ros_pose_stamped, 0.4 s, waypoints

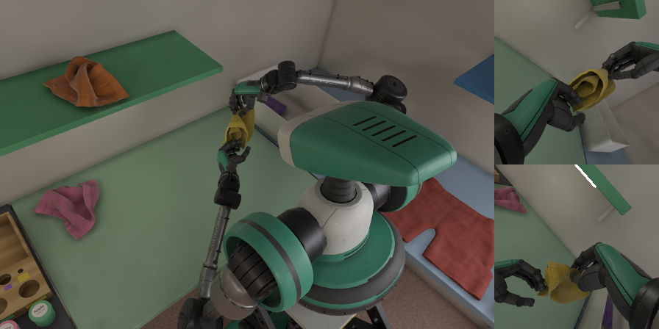R 522 -127 271, 12 5 -99, 93 33 13, 4, tips 16 41 123, 21 61 126, 4 58 125, -12 54 122, -28 55 109. L 465 -103 176, 17 -98 -6, -98 -18 2, 21, tips 15 -30 124, 21 -65 126, 4 -66 125, -13 -66 122, -27 -68 110. Base. Camera -160 515 1015, 48 -50 -72, -65 -76 9
right_pose: {position: {x: 0.5217, y: -0.1271, z: 0.2712}, orientation: {x: 0.574, y: 0.816, z: 0.054, w: 0.034}}
right_gripper: {position: 0.0036}
right_thumb: {thumb_x: 0.0161, thumb_y: 0.0408, thumb_z: 0.1228}
right_index: {index_x: 0.0206, index_y: 0.0605, index_z: 0.1256}
right_middle: {middle_x: 0.0035, middle_y: 0.0584, middle_z: 0.1251}
right_ring: {ring_x: -0.0123, ring_y: 0.0537, ring_z: 0.1219}
right_little: {little_x: -0.0280, little_y: 0.0550, little_z: 0.1094}
left_pose: {position: {x: 0.4653, y: -0.1028, z: 0.1758}, orientation: {x: 0.561, y: -0.463, z: 0.522, w: 0.445}}
left_gripper: {position: 0.0211}
left_thumb: {thumb_x: 0.0153, thumb_y: -0.0295, thumb_z: 0.1239}
left_index: {index_x: 0.0212, index_y: -0.0652, index_z: 0.1256}
left_middle: {middle_x: 0.0037, middle_y: -0.0660, middle_z: 0.1255}
left_ring: {ring_x: -0.0127, ring_y: -0.0660, ring_z: 0.1218}
left_little: {little_x: -0.0272, little_y: -0.0679, little_z: 0.1095}
base: {forward: 0.0000, left: 0.0000, turn_left: 0.000}

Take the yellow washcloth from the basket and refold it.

right_pose: {position: {x: 0.5217, y: -0.1272, z: 0.2713}, orientation: {x: 0.574, y: 0.816, z: 0.054, w: 0.034}}
right_gripper: {position: 0.0000}
right_thumb: {thumb_x: 0.0170, thumb_y: 0.0574, thumb_z: 0.1159}
right_index: {index_x: 0.0204, index_y: 0.0490, index_z: 0.1214}
right_middle: {middle_x: 0.0040, middle_y: 0.0527, middle_z: 0.1224}
right_ring: {ring_x: -0.0123, ring_y: 0.0535, ring_z: 0.1218}
right_little: {little_x: -0.0279, little_y: 0.0554, little_z: 0.1094}
left_pose: {position: {x: 0.4662, y: -0.1093, z: 0.1760}, orientation: {x: 0.562, y: -0.463, z: 0.522, w: 0.444}}
left_gripper: {position: 0.0219}
left_thumb: {thumb_x: 0.0153, thumb_y: -0.0282, thumb_z: 0.1240}
left_index: {index_x: 0.0212, index_y: -0.0645, index_z: 0.1248}
left_middle: {middle_x: 0.0037, middle_y: -0.0655, middle_z: 0.1254}
left_ring: {ring_x: -0.0127, ring_y: -0.0663, ring_z: 0.1218}
left_little: {little_x: -0.0271, little_y: -0.0681, little_z: 0.1095}
base: {forward: -0.0001, left: 0.0001, turn_left: 0.000}
